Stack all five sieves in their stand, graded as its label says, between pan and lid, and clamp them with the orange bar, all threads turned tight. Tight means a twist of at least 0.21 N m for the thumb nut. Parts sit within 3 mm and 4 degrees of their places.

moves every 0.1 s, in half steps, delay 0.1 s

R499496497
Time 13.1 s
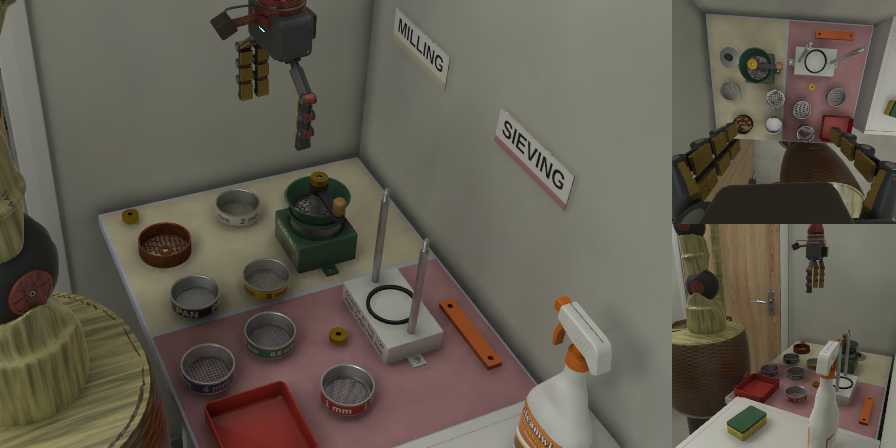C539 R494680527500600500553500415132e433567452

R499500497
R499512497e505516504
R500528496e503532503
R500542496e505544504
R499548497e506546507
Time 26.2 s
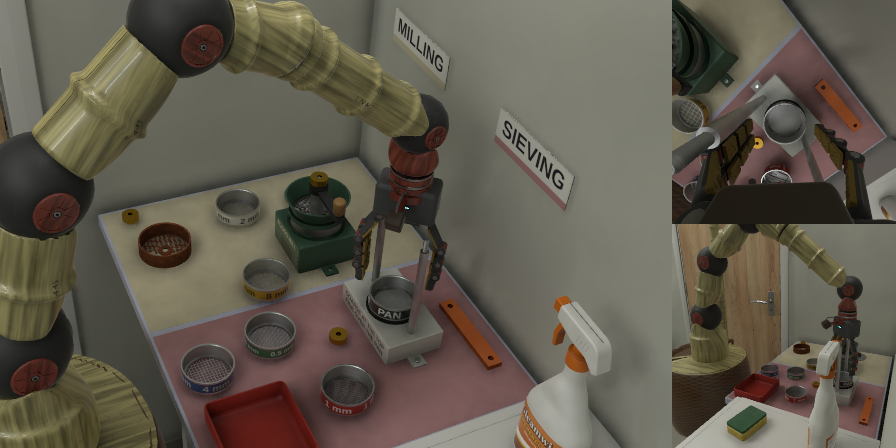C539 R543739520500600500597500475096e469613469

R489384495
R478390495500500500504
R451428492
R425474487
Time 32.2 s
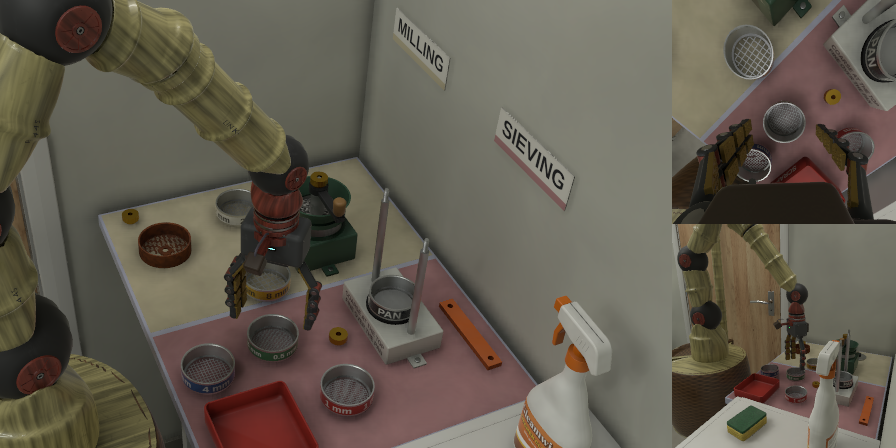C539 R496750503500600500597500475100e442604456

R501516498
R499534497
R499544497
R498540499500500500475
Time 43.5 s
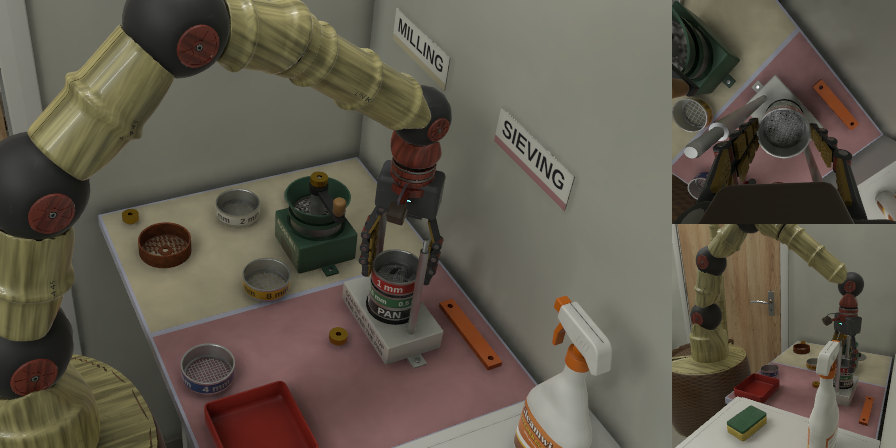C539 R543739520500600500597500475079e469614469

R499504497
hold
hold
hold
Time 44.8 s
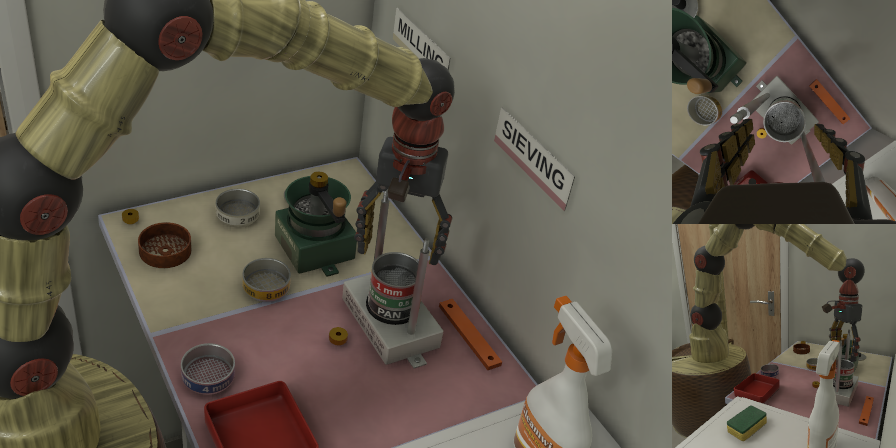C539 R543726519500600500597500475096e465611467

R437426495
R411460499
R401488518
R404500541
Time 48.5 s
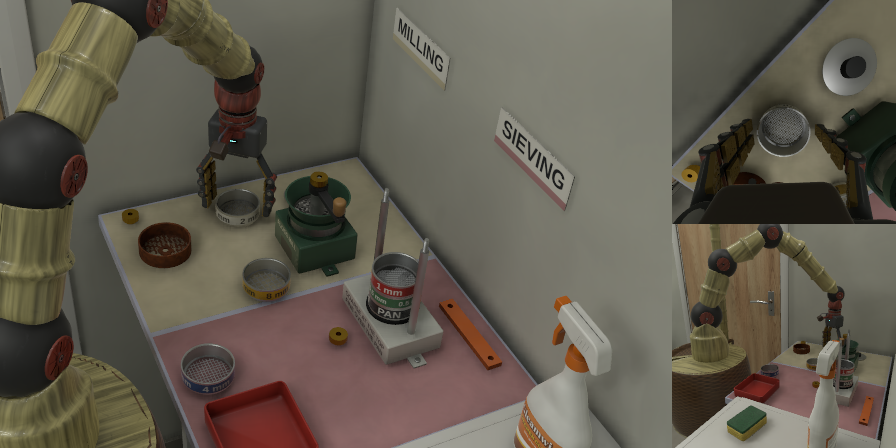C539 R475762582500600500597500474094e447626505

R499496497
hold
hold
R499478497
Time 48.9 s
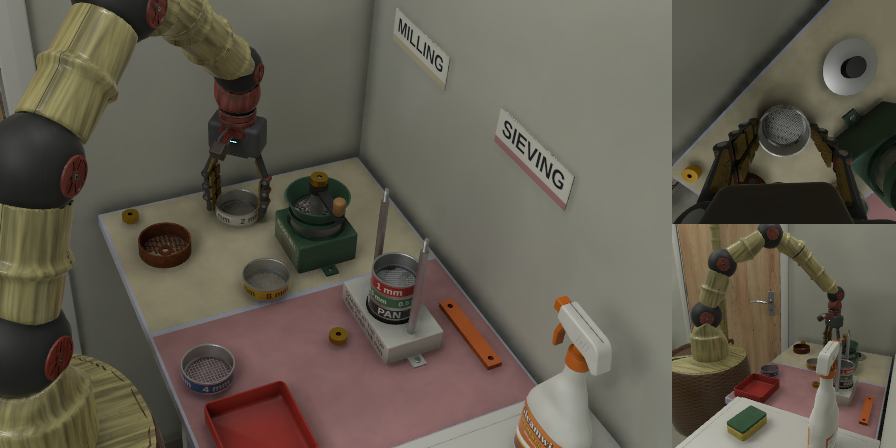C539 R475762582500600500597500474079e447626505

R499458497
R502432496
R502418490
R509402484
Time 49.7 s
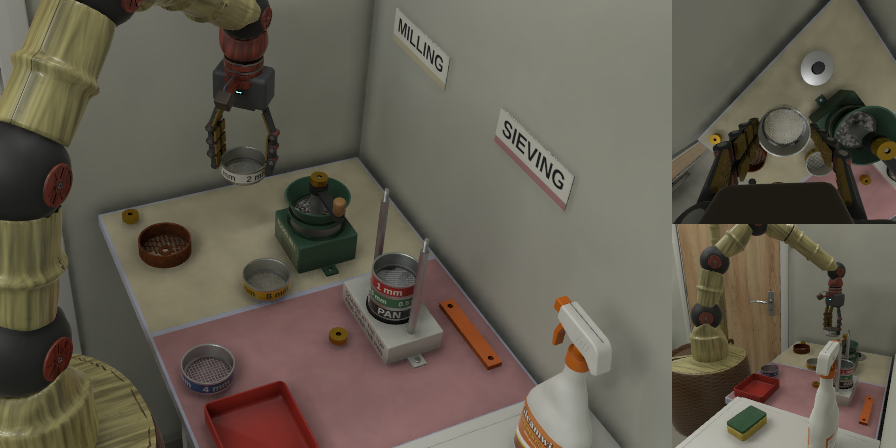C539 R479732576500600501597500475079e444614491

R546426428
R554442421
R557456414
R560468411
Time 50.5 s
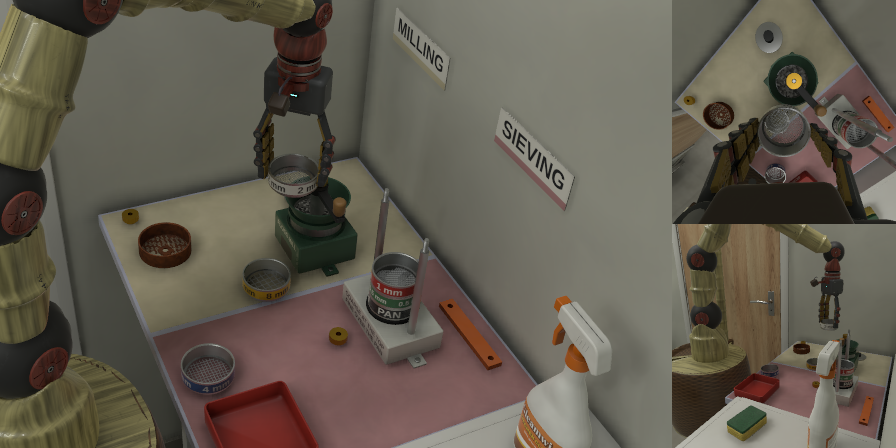C539 R502713543500600501597500475079e443603467

R562486407
R566486409
R570486413
R580486421
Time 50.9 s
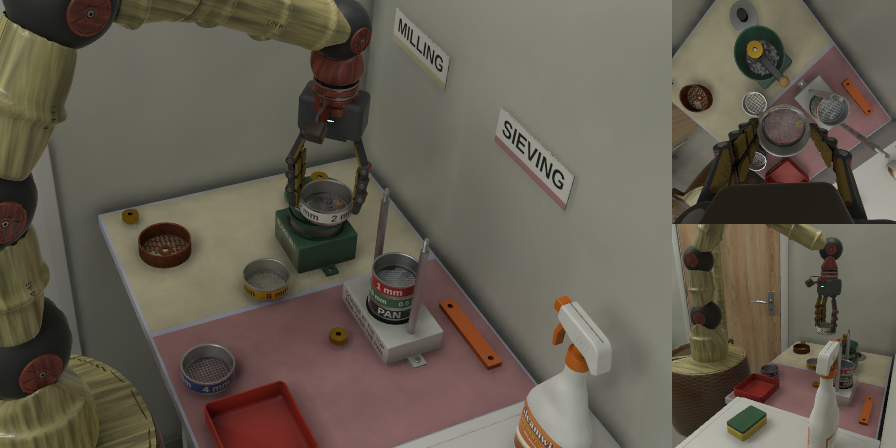C539 R516711525500600501597500475079e444602459

R588486438498500499500
R596494474
R597510507
R574546521
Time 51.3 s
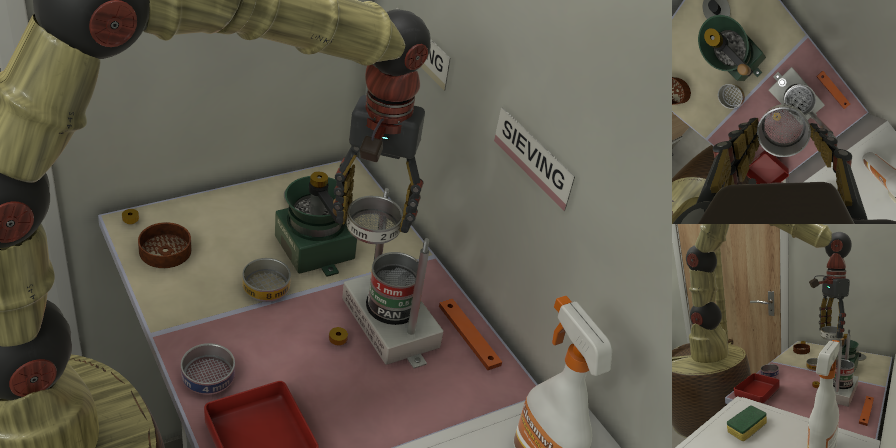C539 R534709516499600500597501475079e451603459

R547576518
R518582508
R506568501
R499550497
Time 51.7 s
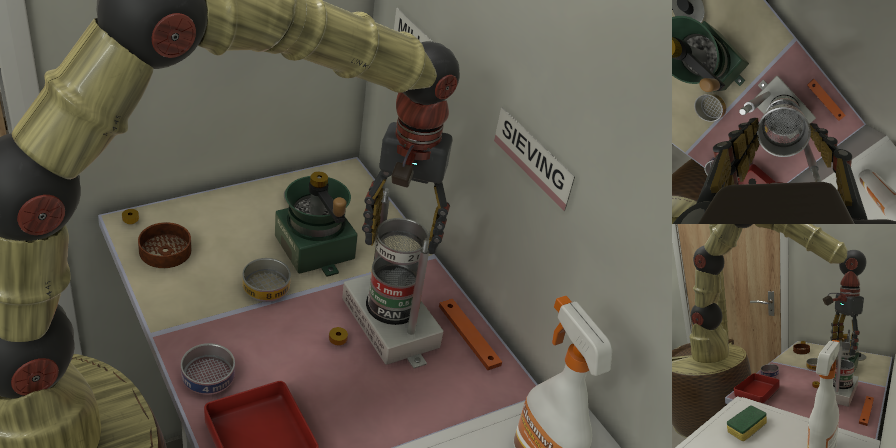C539 R543723519500600499597500475079e463609466

R499532497
R501514498
R499504497
hold
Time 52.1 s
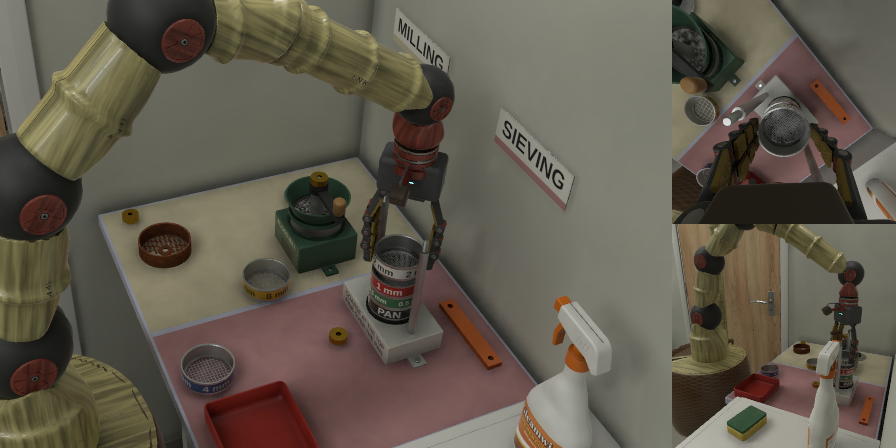C539 R543730519500600500597500475079e465611467

hold
R498504499
R500510500
R501512498
R499508497502500501517
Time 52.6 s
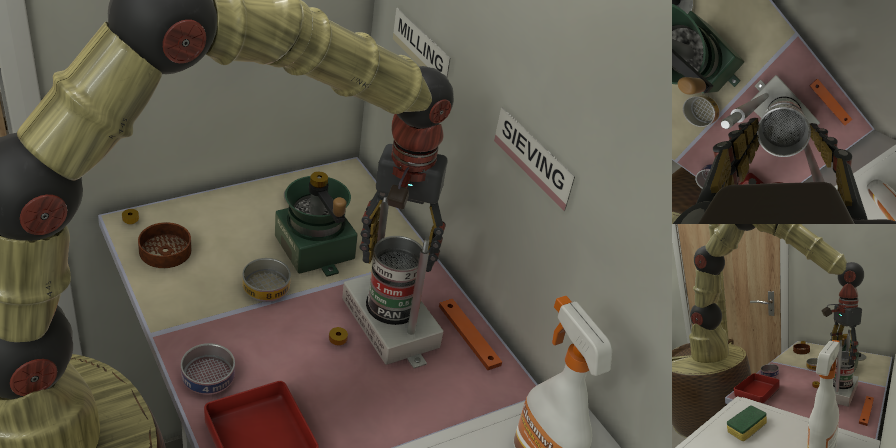C539 R543731519500600500597500475079e466612468

R497506497
R499504497
hold
hold
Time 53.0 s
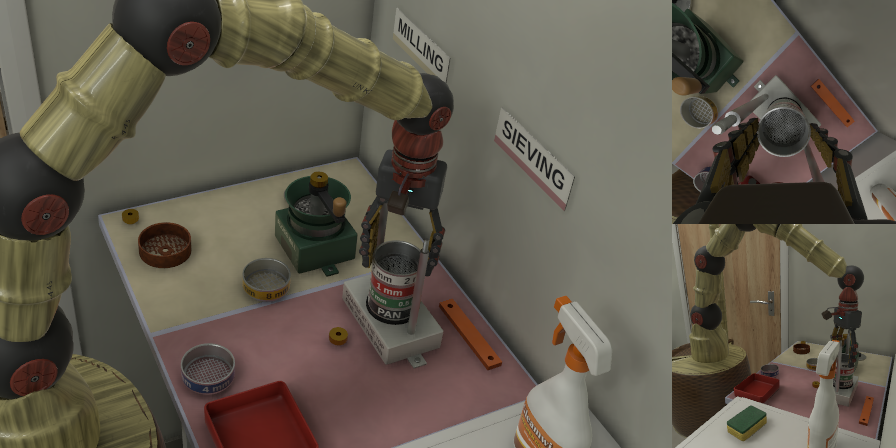C539 R543733519500600500597500475081e467612468

hold
hold
hold
hold
R499480497
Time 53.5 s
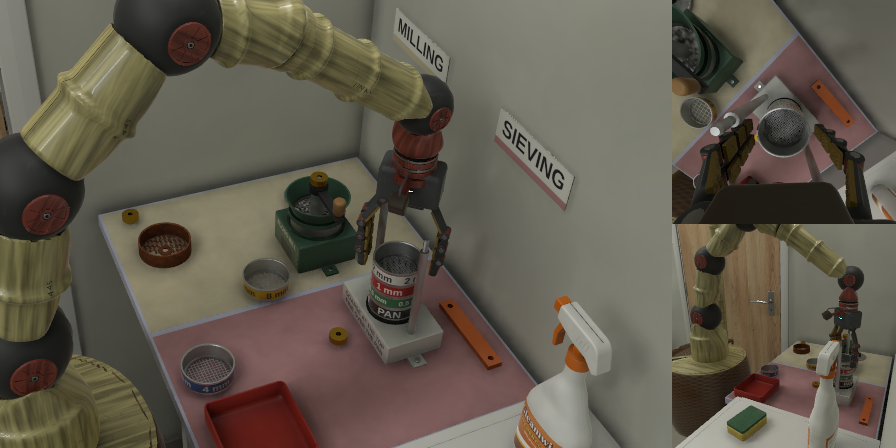C539 R543734520500600500597500475096e467613468

R499458497
R497434497
R492420494500500500504
R478408495
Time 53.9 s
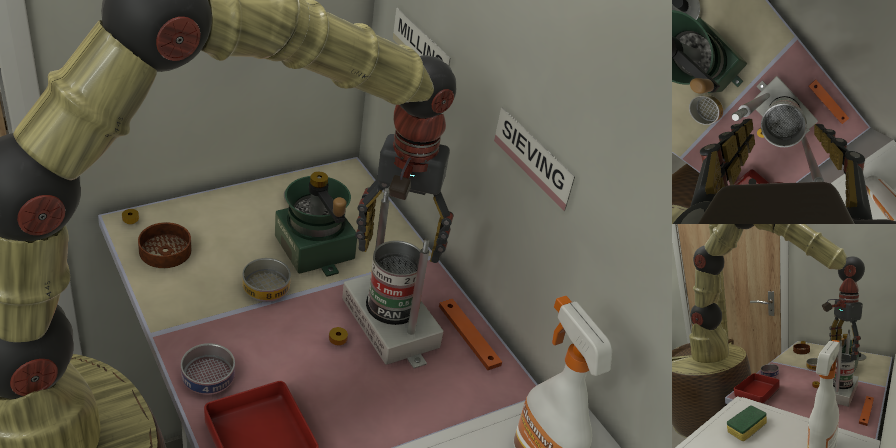C539 R543724519500600500597500475096e464610466

R461410494
R435452489
R413502480
R404536469
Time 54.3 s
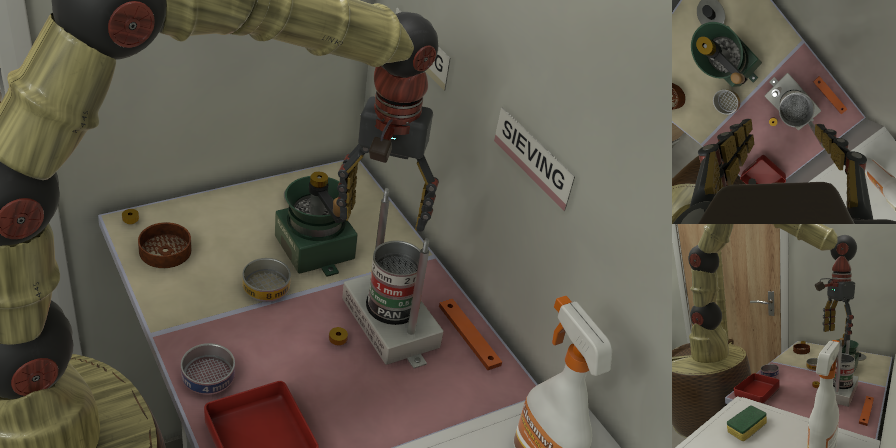C539 R533711518500600500597500475100e454604461

R406542461
R411544455
R412544451
R414544447
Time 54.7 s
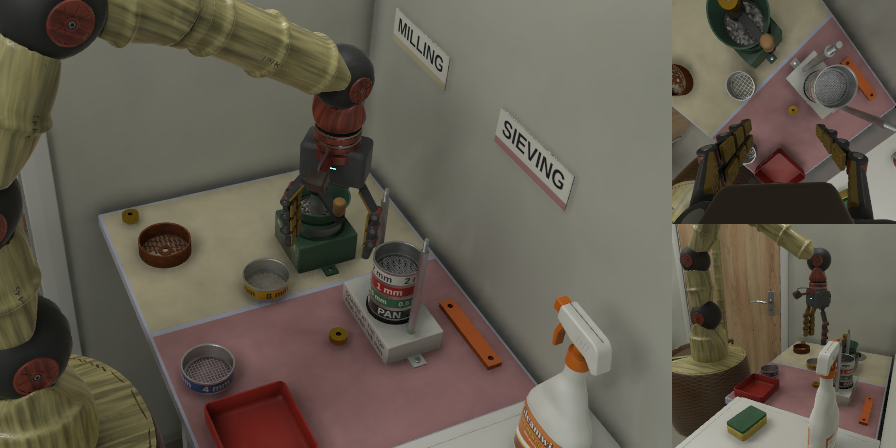C539 R514721510501600500597500475100e442601454

R415544446
R417544445
R417542445
R416542442
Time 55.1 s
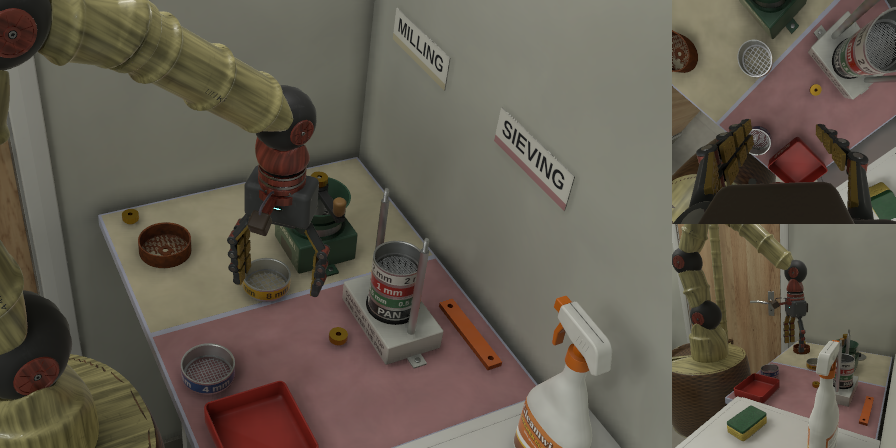C539 R496731499500600501597500475100e431600446

R417542445
R419544445e463500471
R426544450e469502476
R447544466e489504491
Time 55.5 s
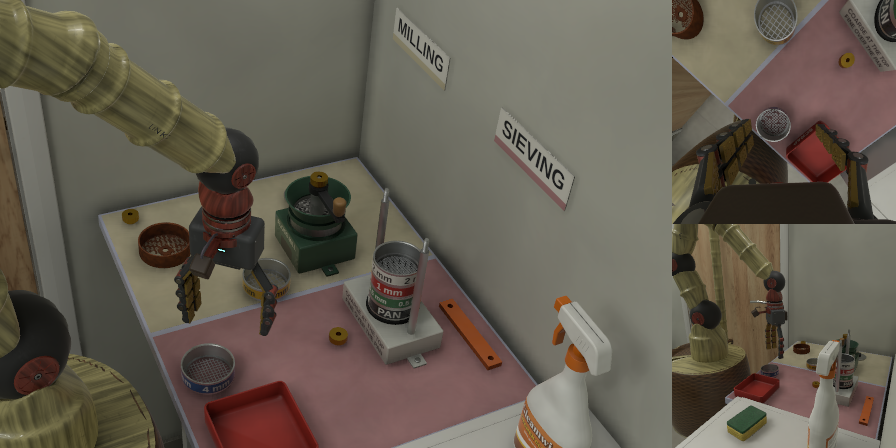C539 R479740488500600500597500475100e421601438

R468544484499498502500e511506509
R487534499e522504520
R498522504e522502520
R501510503
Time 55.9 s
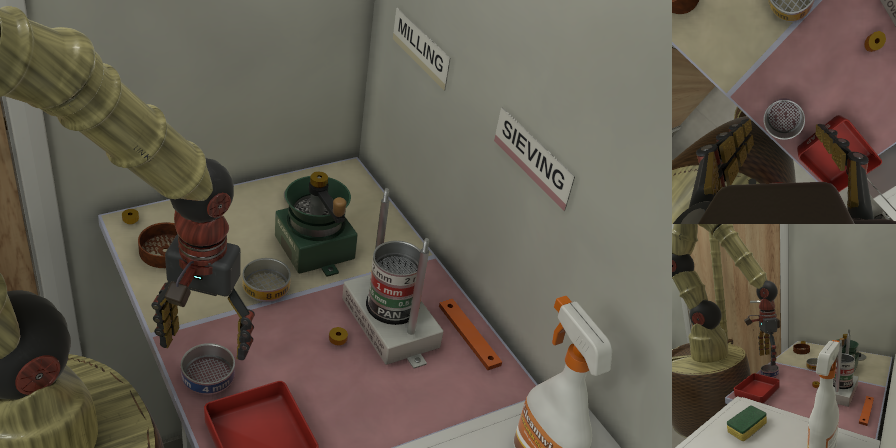C539 R473749485500600500597500475100e421602438

hold
hold
hold
R501516498
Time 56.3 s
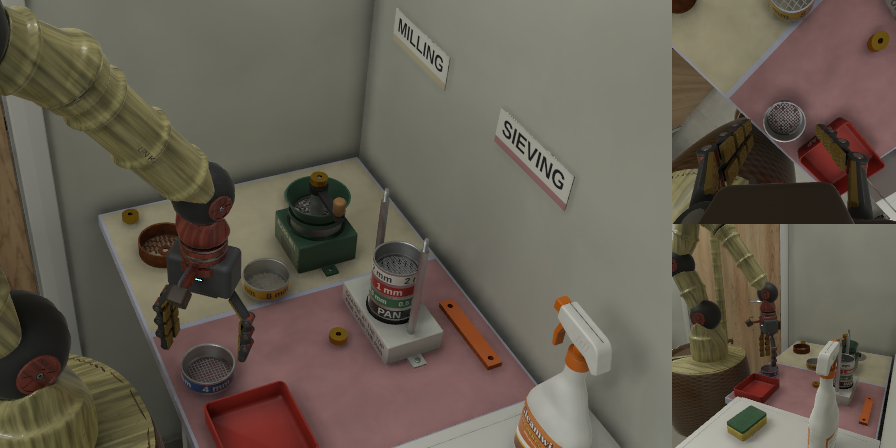C539 R473750486500600500597500475100e423602439

R500534500
R500544500500502500500
R500542500501502498475
R499532497
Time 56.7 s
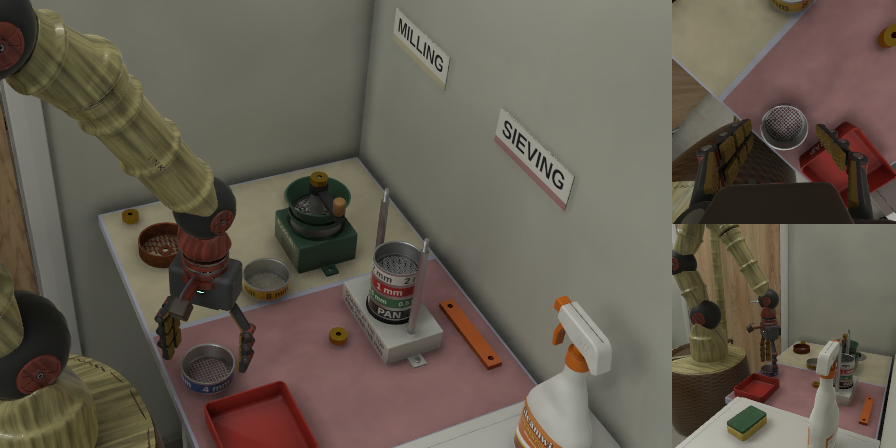C539 R473757486500600500597500475100e428603444

R497520497
hold
hold
hold
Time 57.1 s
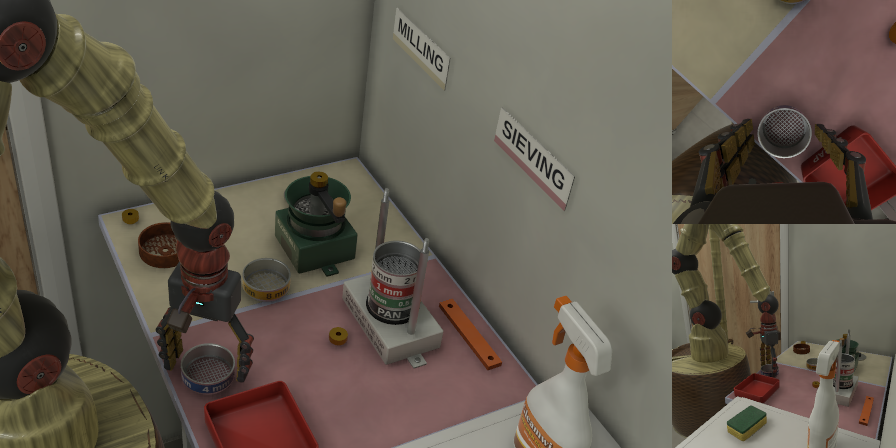C539 R473762486500600500597500474094e431605447

R499498497
hold
hold
R499480497
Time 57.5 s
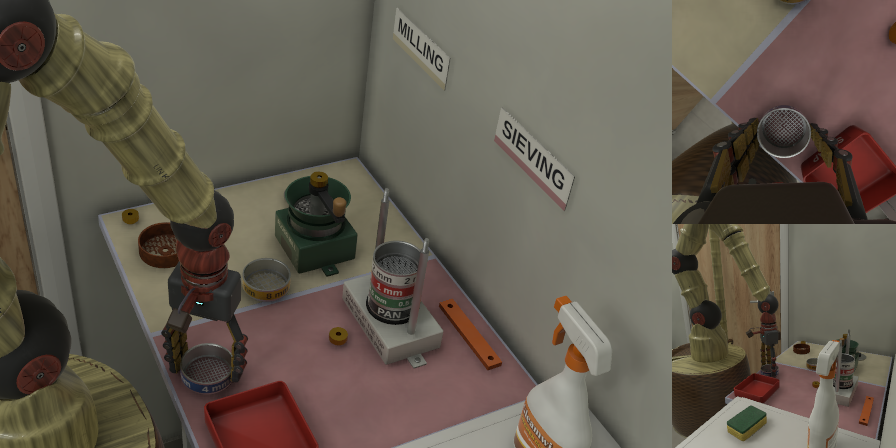C539 R473761486500600500597500474079e431605447

R503462499
R519444506
R538436514
R559434525
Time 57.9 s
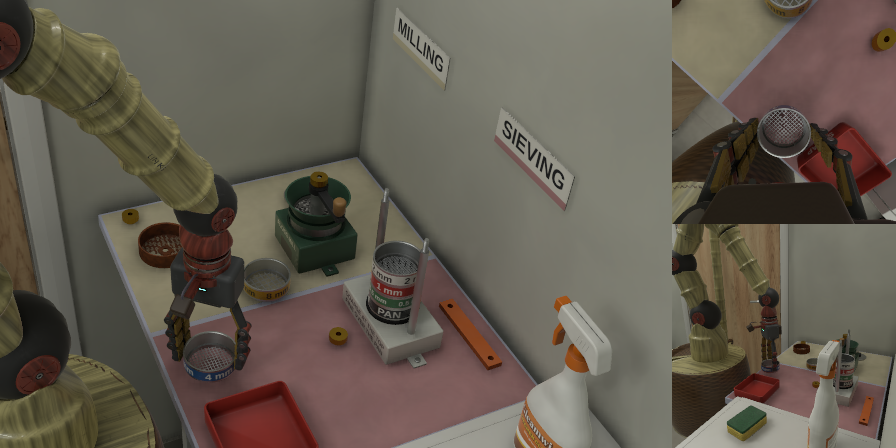C539 R476753487501600501597500475079e427603443

R575436533
R583436536
R583436536
R581436535
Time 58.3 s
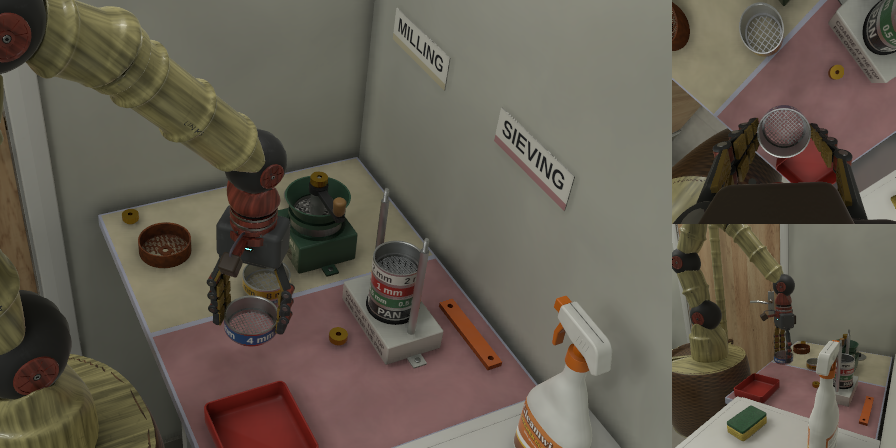C539 R491740494499600500597501475079e430601445

R581436535
R581436535
R581436535
R583434536
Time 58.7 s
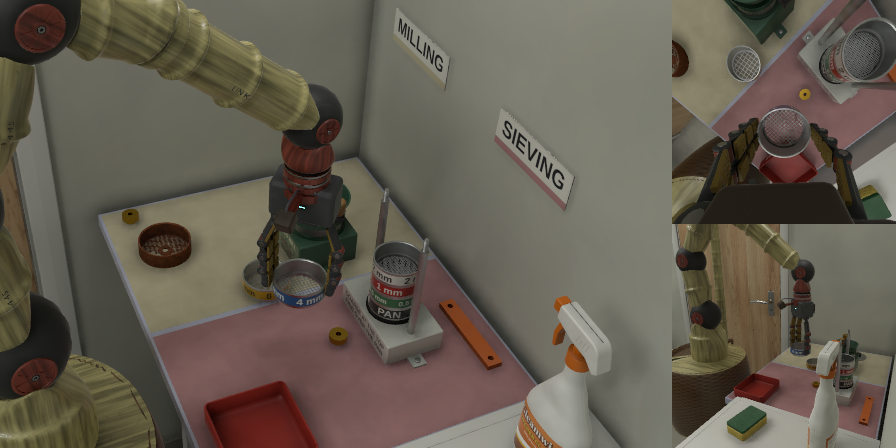C539 R508727502500600500597500475079e436601449

R583436536
R581436535
R581436535
R583438536
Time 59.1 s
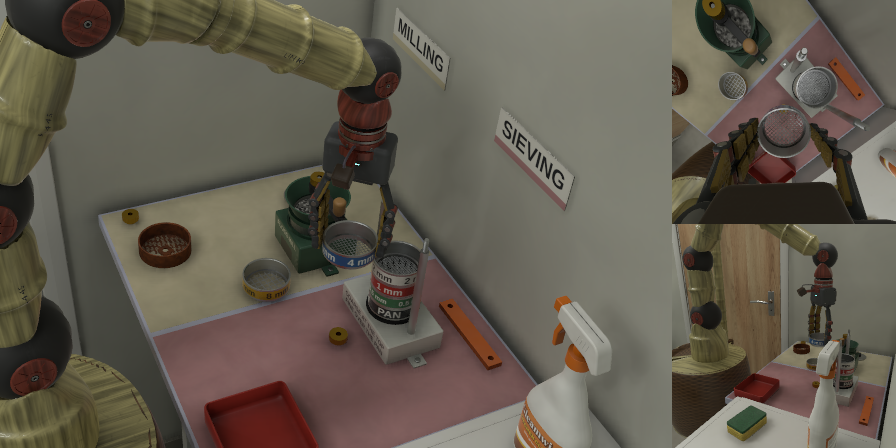C539 R525714510500600500597500475079e445602455

R581452535
R568498529
R551548522
R528572512
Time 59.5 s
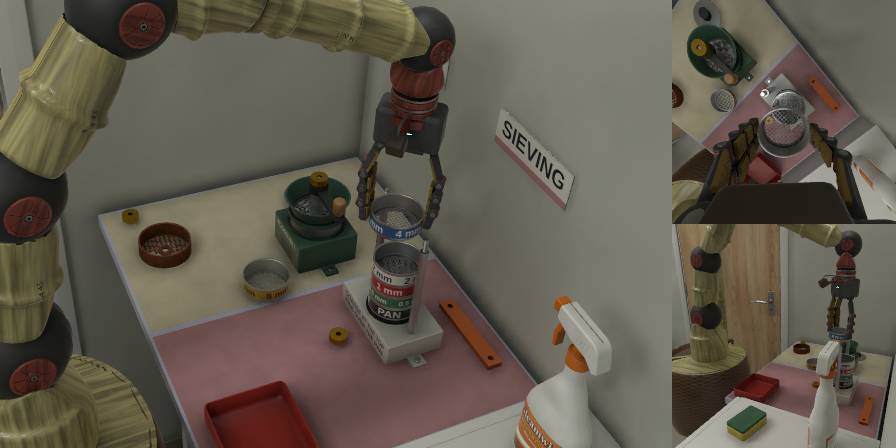C539 R541710518499600500597501475079e457605462

R509566504
R497548497
R495530496
R497512497
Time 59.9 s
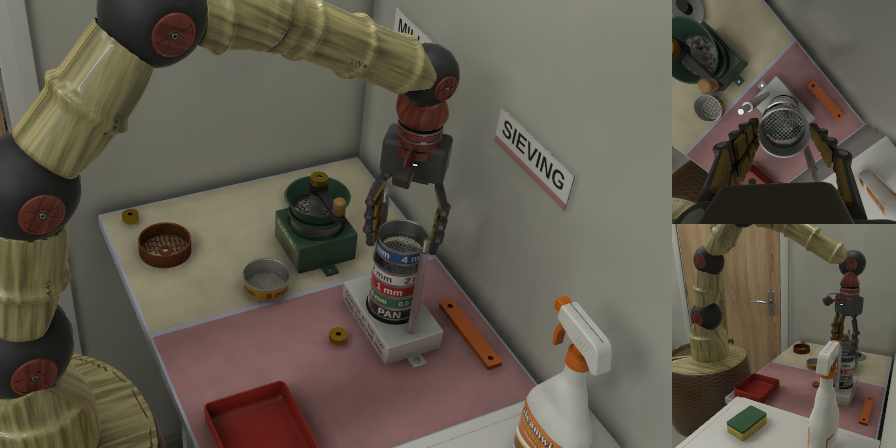C539 R544723519500600500597500475079e463609466

hold
hold
hold
R498504499
R500510500
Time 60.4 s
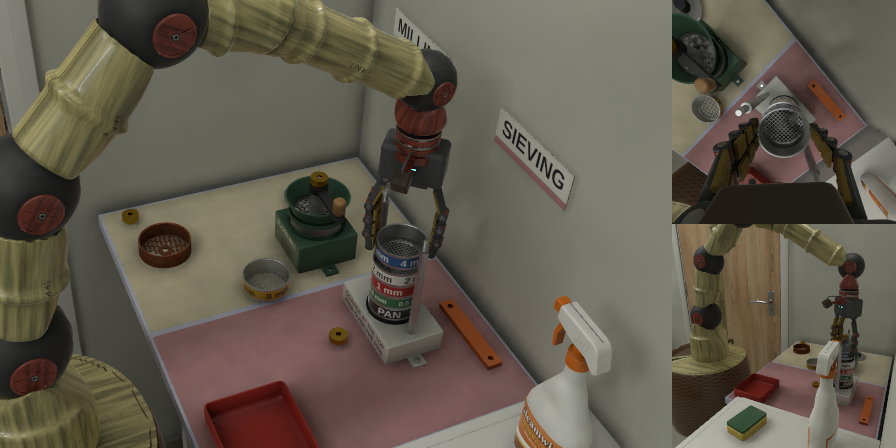C539 R544724519500600500597500475079e464609466

R500512500
R501508498500500500516
R499506497
R497504497
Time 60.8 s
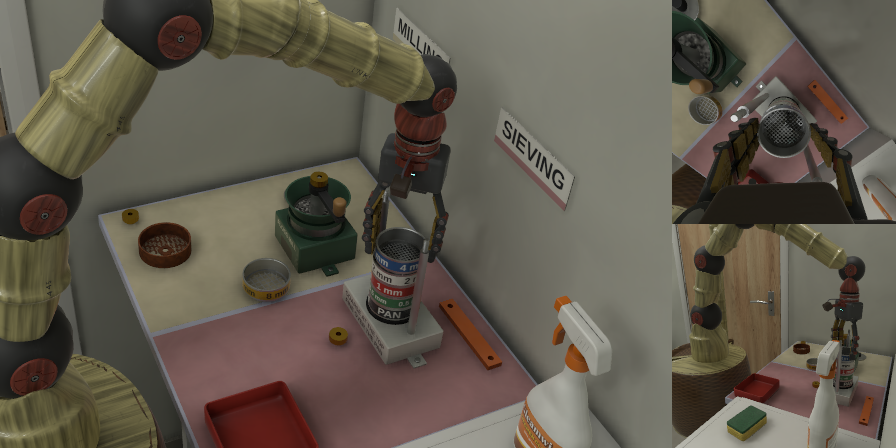C539 R544727520500600500597500474079e465610467

hold
hold
hold
hold
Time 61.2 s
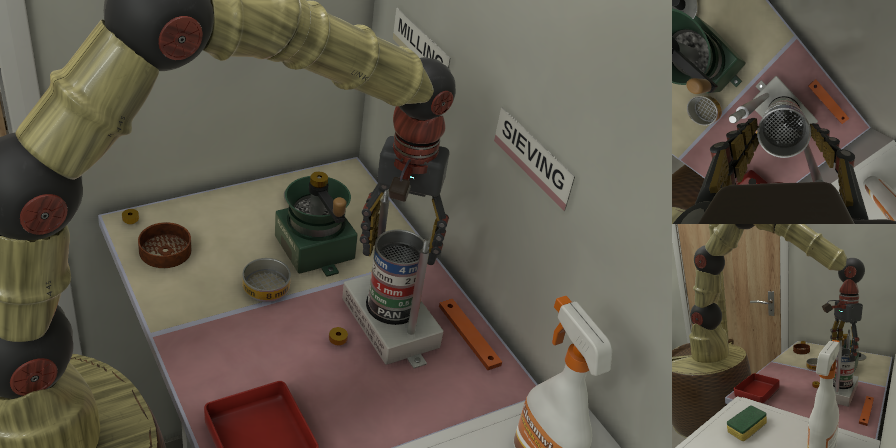C539 R543728519500600500597500474086e465610467

hold
hold
R499478497
R496458498500500500505
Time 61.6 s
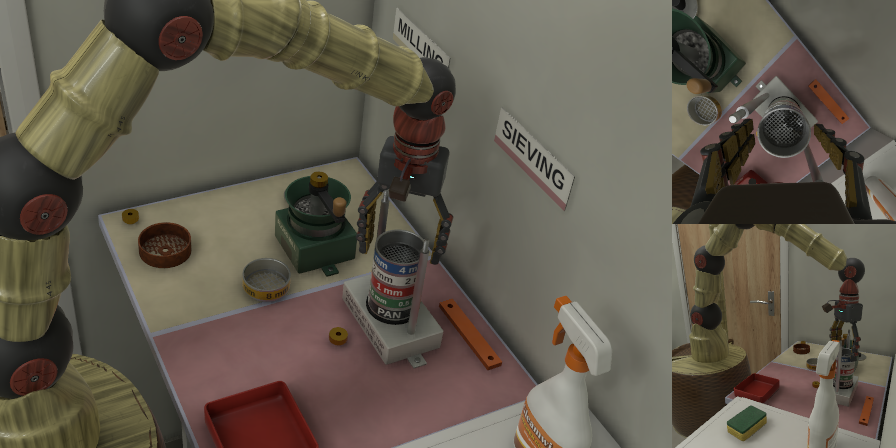C539 R543728519500600500597500475095e465610467

R476444500
R448450504
R419468511
R398490515
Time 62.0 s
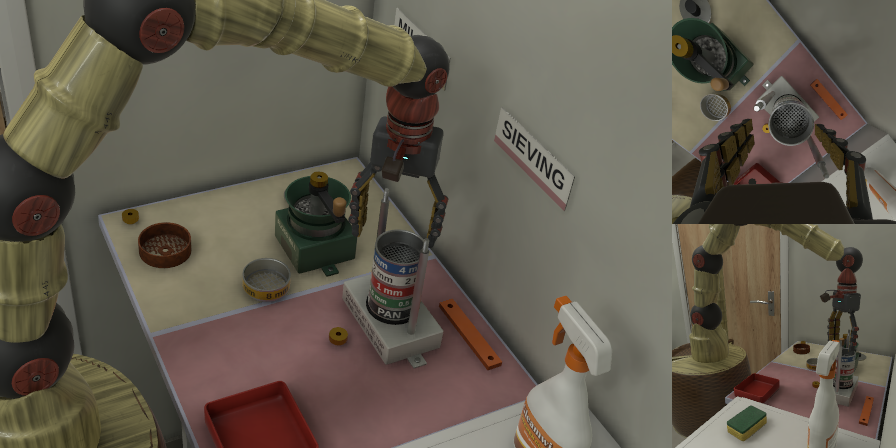C539 R538719520500600500597500475100e459607464

R389508515
R389516515
R393524517
R395534520
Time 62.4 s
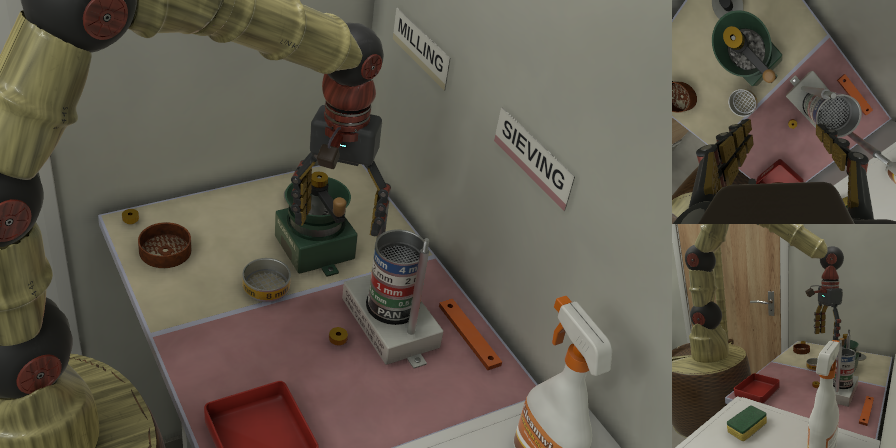C539 R516719524501600500597499475100e446603460

R405550524501498503500
R418564528
R441580531
R462586532
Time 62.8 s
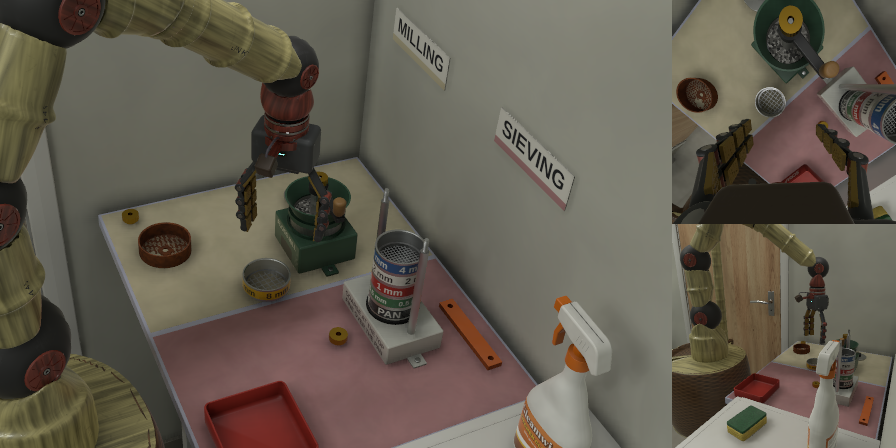C539 R496729529501600500597499475100e440603461

R483580525
R496564520
R502544512
R501526507
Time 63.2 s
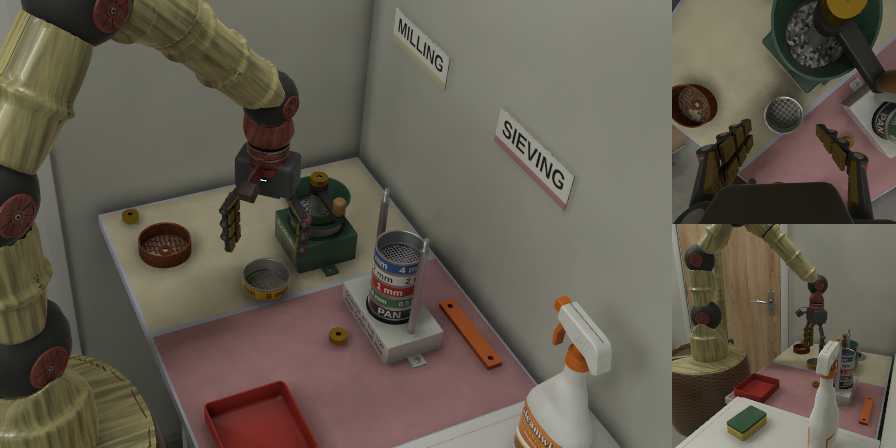C539 R491746535500600499597500475100e445608470

R499510502
R500500500
hold
hold
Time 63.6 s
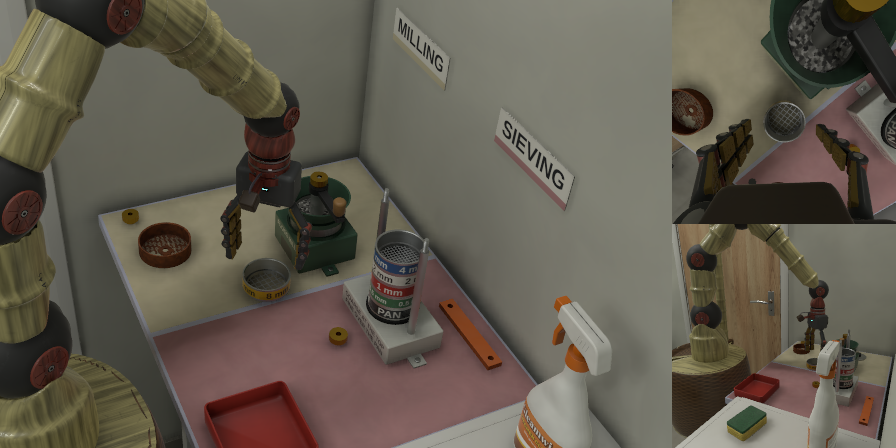C539 R491750536500600500597500475100e447609473

R499516497
R499534497
R499546497
R501542498500500500475
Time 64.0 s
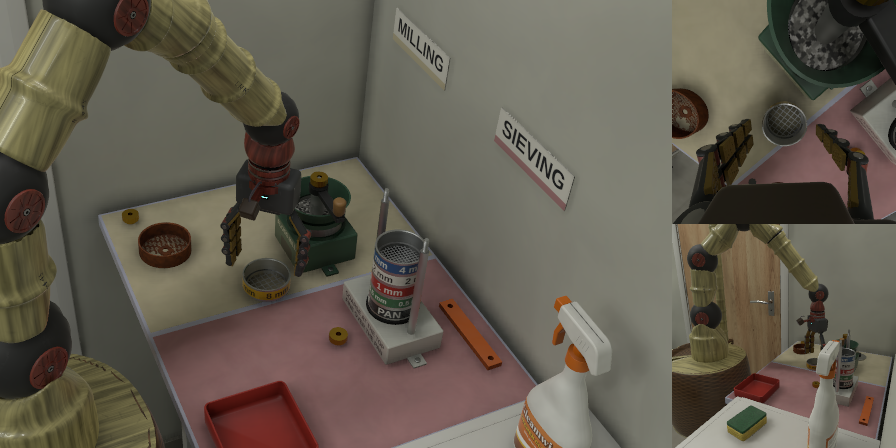C539 R491755536500600500597500475100e448611475

R499532497
R499518497
hold
hold
